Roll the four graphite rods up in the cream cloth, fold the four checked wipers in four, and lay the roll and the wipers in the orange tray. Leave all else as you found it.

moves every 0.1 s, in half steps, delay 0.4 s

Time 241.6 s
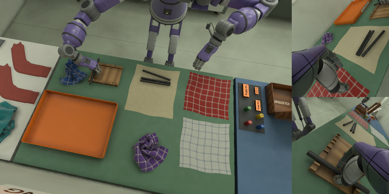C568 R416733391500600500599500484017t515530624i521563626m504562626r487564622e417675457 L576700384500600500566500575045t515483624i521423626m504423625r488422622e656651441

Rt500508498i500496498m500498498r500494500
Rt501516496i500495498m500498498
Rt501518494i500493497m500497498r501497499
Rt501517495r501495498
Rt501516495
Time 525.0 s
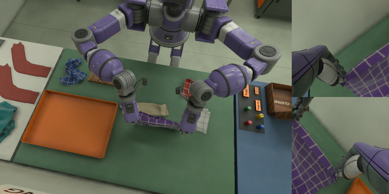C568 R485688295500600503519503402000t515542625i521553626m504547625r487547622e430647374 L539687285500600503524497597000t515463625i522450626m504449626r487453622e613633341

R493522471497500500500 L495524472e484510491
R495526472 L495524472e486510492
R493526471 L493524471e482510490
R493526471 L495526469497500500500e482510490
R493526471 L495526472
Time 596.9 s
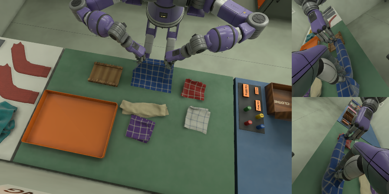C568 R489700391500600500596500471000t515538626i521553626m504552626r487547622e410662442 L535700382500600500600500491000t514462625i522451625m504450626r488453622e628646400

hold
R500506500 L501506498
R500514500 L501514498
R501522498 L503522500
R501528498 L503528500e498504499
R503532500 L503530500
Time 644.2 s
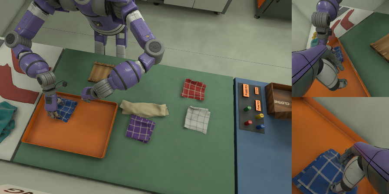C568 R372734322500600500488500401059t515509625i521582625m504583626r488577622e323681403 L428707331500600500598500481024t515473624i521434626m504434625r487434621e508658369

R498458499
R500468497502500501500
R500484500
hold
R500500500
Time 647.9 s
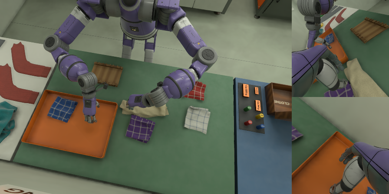C568 R430719312500600501487501401070t515505625i521589625m504590626r488590622e381675391 L487707321500600500598500481024t515473624i521434626m504434625r487434621e567657359

R520490485500496500500t500510500i500495500m500493500r500494500 L520502465500476500500
R529488479498496499500t500503500i500495500m500494500r500495500 L525504454500468500500
R537486475497494500500t500503500r500497500 L528506446500462500500
R542488471499494502500t500501499i500498500m500498499r500497500 L527508443500460500500
R548490470499494502500t500507499i500496500m500497499 L525510444499460502500
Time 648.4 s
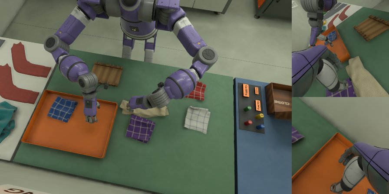C568 R432718311500600501489501401052t515513625i521579625m504580626r488581622e383675389 L489707317500600500600500490041t515481624i521426625m504425625r487425621e568657360

R549494468500496500500t500500499i500499500m500500499 L522512444497460500500
R551496469498494499500t500500501i500501500m500501500 L521512446498458499500e498494499
R552498468498494499500i500502500 L515512447500460500500e492490494
R554500465500494500500 L512512448500460500500
R560504464500494500500 L512516448498460499500
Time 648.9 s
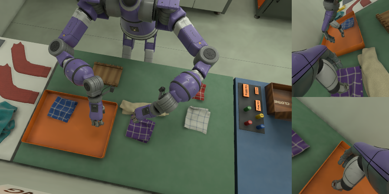C568 R443715304500600500494500400041t515519624i521575625m504575625r488577621e393674381 L496709303500600500597500524044t515483624i521424626m504424625r487423621e569658361

R564508461t500500499e564490471 L511518449498460499500
R569512460497496500500 L508522450498460499500
R570512459497494500500 L506524453497462500500
R567514464 L505524457497464500500
R557514467500496500500 L502522465500470500500
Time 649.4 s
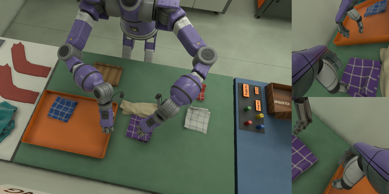C568 R459716294500600501499501400044t515518625i521576625m504577625r488577621e408672374 L500713288500600501579499561044t515483624i521424626m504424625r487423621e565657358

R542512475e558484490 L501516474500478500500
R533508481498498499500e542480493 L500512483498484499500
R517504490e519486497 L501506491498492499500
hold
L498500499
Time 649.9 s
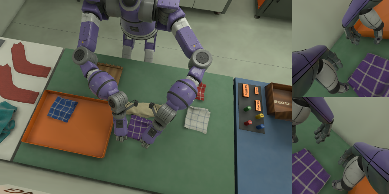C568 R474719285500600501503501400044t515517624i521576625m504577625r488577621e428670369 L501719278500600501560500580044t515483624i521424626m504424625r487423621e559658356

hold
Rt500502500i500497500m500498500r500497500 L500502500t500497500i500503500m500503500r500502500
R500506500500498500500t500504500i500495500m500496500r500495500 L497506500500502500500i500502500m500501500r500505500
R499514502t500501500i500499500m500499500 L493514503500504500500t500493499i500504499m500502499
R498524503500496500500t500504500i500498500m500499500e496500499 L488522504500506500500t500501500i500501500m501500500
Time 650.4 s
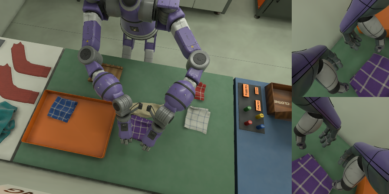C568 R477720283500600500503500400044t515517624i521576625m504577625r488577621e430668368 L501720276500600500556500583044t515483624i521424626m504424625r487423621e558658355

R496530502500496500500t500501500m500498500e496502499 L487530505500508500500t500497500i500503500m500501500
R497536500500496500500m500499500 L488538504500508500500t500500501i500501501
R499546502t500506499i500496499m500498500 L490546503500506500500t500498500i500501500
R500542500t500501500i500499500m499500500 L494542501t500494499i500504499m500502500e487516498
R500538500t500504500i500497500m500499500 L499538502t500501500i500499500
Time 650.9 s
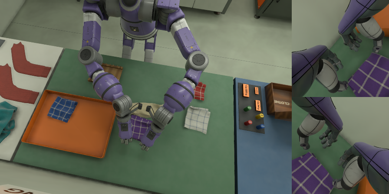C568 R476723284500600500505500400038t515521624i521573625m504574625r488572621e430668368 L499723277500600500559500581038t515479624i521428625m504426625r487428621e557661355

R500528500t500498501i500502501 L500526500t500502500
R502520501i500502500 L499522502
R500510500 L500510500
hold
Rt500499500
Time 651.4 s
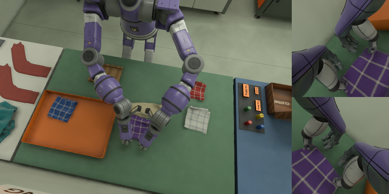C568 R476733284500600500507500400031t515524624i521570625m504572625r488572621e432673370 L498733277500600500562500579033t515476624i521430625m504428625r487428621e554665355

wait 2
R500502500 L500502500
R500504500 L500506500
R500506500 L500508500
R500506500 L500506500
R500508500 L500506500t500500501
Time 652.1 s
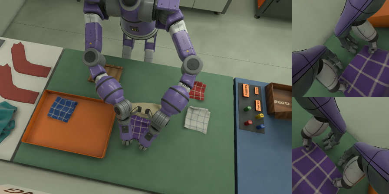C568 R476735284500600500507500400035t515522624i521572625m504572625r488572621e433674370 L498735277500600500562500579036t515478624i521428626m504428625r487428621e554666355

R500508500
hold
L500508500
hold
hold
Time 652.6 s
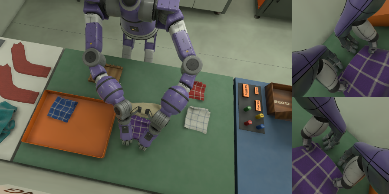C568 R476736284500600500507500400035t515522624i521572625m504572625r488572621e434674370 L498736277500600500562500579035t515478624i521428626m504428625r487428621e553667355

R500508500
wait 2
R500508500502500501500t500505500i500496500m500496500r500495500 L503508500503500500500t501494500i500506500m500504501r500504500
R500508500506500502500 L503508500506500495500
R499508502507500500500i500496500m500496500r500495500 L502508501507500493500t500494500i500506500m500505500r500504500
R499508502t501505500i500496500m500496500r500495500 L500508503t500494500i500506500m500506500r500504500
R498506503i500496500m500496500r500495500 L503506502t500494500i500506500m500506500r500504500
R499506504t501505500i500496500m500496500r500495500 L505506503t501494500i500507500m500506500r500504500
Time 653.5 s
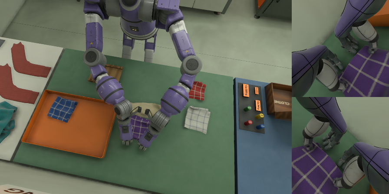C568 R476736284500600502507502400030t514524624i521569625m504569625r488568621e435674370 L498736278502600502561497579029t515475625i521432626m504431626r487431621e552666354

R498506503t501505500i500495500m500496500r500495500 Lt501493499i500507499m500506499r500504500
R497508505t501505500i500495500m500496500r500495500 L503506502t500493499i500507499m500506499r500504500
R497508505t501505500i500495500m500496500r500495500 L505506503t500493500i500507500m500505500r500504500
R498508506t500506500i500494500m500496501r500495500 L504506505t500494500m500505500r500504500
R498508506t500506499i500493499m500495500r500495500 L505508503t500494499i500507499m500505500r500504500
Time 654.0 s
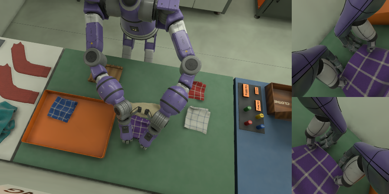C568 R476736285500600504507504400018t514529625i521563626m504562625r488560622e434674370 L498736279503600504561495579013t515469625i521442626m504441625r487437621e552666354

Rt500506500i500493500m500495500r500495500 L505508503t500493499i500508498m500506500r500504500
R497508505t500506500i500493500m500494500r500495500 L505508503t500495499m500506499r500505500
R497508505t500504500i500493500m500494500r500495500 L507508505t500498499i500503499m500507499r500505500
R497510505502500501500t500501499i500490498m500493499r500495500 L507508505t500494498i499505498m500503498r500507500
R497510505i500495498m500492498 Lt500489497i499508497m501503498r500507500
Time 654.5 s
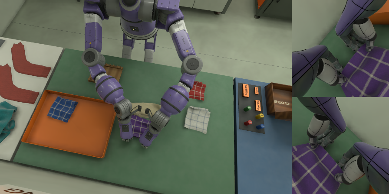C568 R476736287500600504507504400008t515534625i521557626m504557626r488553622e432674370 L499736279503600504561495579002t515464625i521447626m504446626r487443621e554666354

Rt500510498i499493498m500497498 L506506502t501485495i499510496m501504497
R496508502t501516496i499492497m500498498 Lt501484495i499511496
Rt501519495i498489496m500497497 L504508501
hold
hold
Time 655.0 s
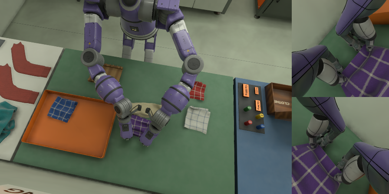C568 R476736287500600504507504400005t515533625i522553626m504552626r488547622e431675370 L499736280503600504562495579000t516463625i522447626m504448626r487452622e555666355

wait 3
R494504501 L504504501
R494500501499500502500 L504498501500500500500
R496492502 L504492501
R496486502 L503484502499500502500
R496476502497500500500 L503474502
R498470503 L505470503497500500500
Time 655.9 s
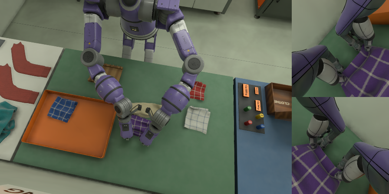C568 R477735288500600504507504400001t516537625i520553626m503553626r488547622e430674370 L499736281503600504562495579000t516462625i522447626m504448626r487453621e555666355

R498468503497500500500 L502468504496500502500
R498470503 L502468504
R498474503499500502500 L502472504499500502500
R500478503 L503476502499500502500
R500482503497500500500 L503482502
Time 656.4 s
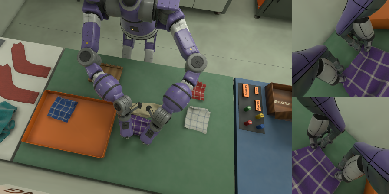C568 R477729288500600502507502400001t516537625i520553626m504553625r488547622e427672370 L500730281502600502562498579000t516462625i522448626m504448626r487453621e559663356

R500488500 L503486500
R500494500
hold
hold
L502500501
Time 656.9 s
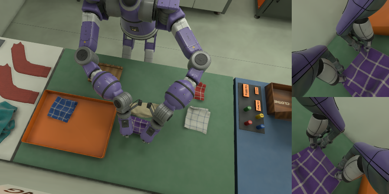C568 R477724289499600500507500400001t516537625i520553626m504553625r488547622e424671369 L500724282500600501562499579000t516462625i522448626m504448626r487453621e561660357

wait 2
R499494502 L500494500
R499486502 L502486501
R498476503 L500474503
R499468504 L501468506499500502500
R501460506 L501460506t500486495
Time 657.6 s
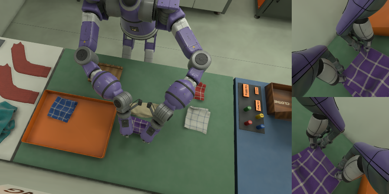C568 R477723289499600500507500400001t516537625i520553626m504553625r488547622e424670369 L500723282500600501562499579000t516462625i522448626m504448626r487453621e561660357

R501454508501500498500e486474495 L500454507e512472504
R500448510e483470496 L498446510498500499500
R499444512 L498444513
R495440514 L494440515
R491438516 L487438518
